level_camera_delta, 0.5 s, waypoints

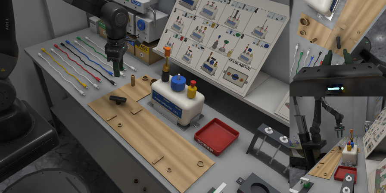R -98 551 809, 0 100 0, -23 0 -97, 36. Base. Camera 1510, 1 65 76, 100 -1 0

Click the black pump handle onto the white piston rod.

R488642498500500500500 B500500500
